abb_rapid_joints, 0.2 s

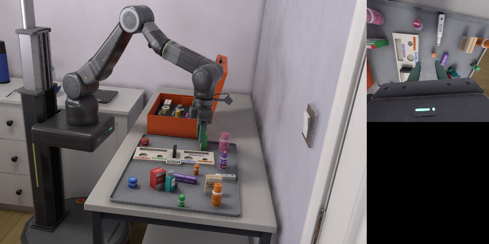R joints 17 51 55 0 74 -37, 648 -250 977, 0 1 -100, 34 -94 -1, 37. Torso joints 457. Camera 800 -1412 1511, -17 91 -38, 98 21 6
MoveAbsJ [17.2,50.7,55.1,0.4,74.1,-37.1], vmax, fine, tool0;
g_MoveTo 36.7;
Set_torso [456.9];

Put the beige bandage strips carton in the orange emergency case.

MoveAbsJ [20.5,57.1,43.0,0.4,79.9,-37.9], vmax, fine, tool0;
